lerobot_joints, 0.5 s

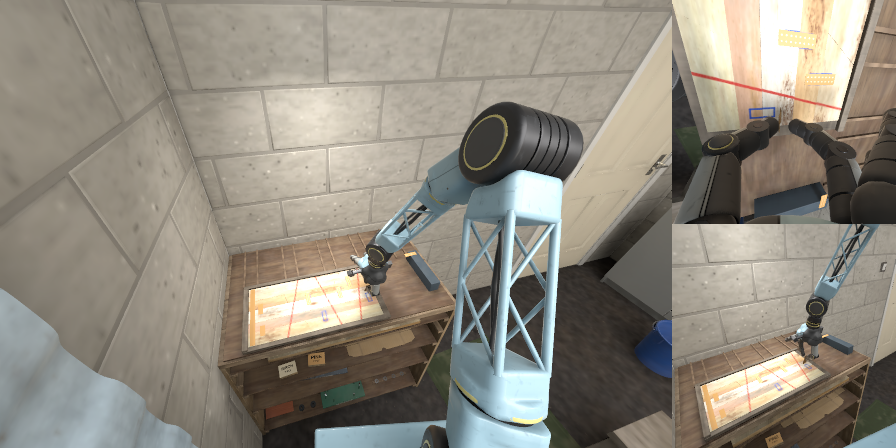R joints 18 36 25 123 -53 14 40, 663 36 83, 25 5 -97, 95 19 26, 12, tips 0 -19 176, 30 124 157, 0 16 178, -30 125 157. Torso joints 570. Base. Camera 26 198 885, 79 -4 -61, -5 -100 0
{"j1.pos": 18.4, "j2.pos": 35.8, "j3.pos": 24.8, "j4.pos": 123.1, "j5.pos": -53.0, "j6.pos": 14.5, "j7.pos": 39.5, "grip.pos": 8, "thumb_x.pos": 0.0, "thumb_y.pos": -18.9, "thumb_z.pos": 175.6, "index_x.pos": 30.3, "index_y.pos": 124.4, "index_z.pos": 157.1, "middle_x.pos": 0.0, "middle_y.pos": 16.3, "middle_z.pos": 177.6, "ring_x.pos": -30.3, "ring_y.pos": 124.8, "ring_z.pos": 156.7, "t1.pos": 570.2, "forward.pos": 0.0, "left.pos": 0.0, "turn_left.pos": 0.0}

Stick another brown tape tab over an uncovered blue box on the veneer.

{"j1.pos": 23.5, "j2.pos": 44.9, "j3.pos": 35.1, "j4.pos": 110.6, "j5.pos": -38.1, "j6.pos": 42.2, "j7.pos": 24.0, "grip.pos": 8, "thumb_x.pos": 0.0, "thumb_y.pos": -19.0, "thumb_z.pos": 175.5, "index_x.pos": 30.3, "index_y.pos": 124.8, "index_z.pos": 157.4, "middle_x.pos": 0.0, "middle_y.pos": 16.0, "middle_z.pos": 177.6, "ring_x.pos": -30.3, "ring_y.pos": 124.8, "ring_z.pos": 157.1, "t1.pos": 571.2, "forward.pos": -0.1, "left.pos": 0.0, "turn_left.pos": 0.0}
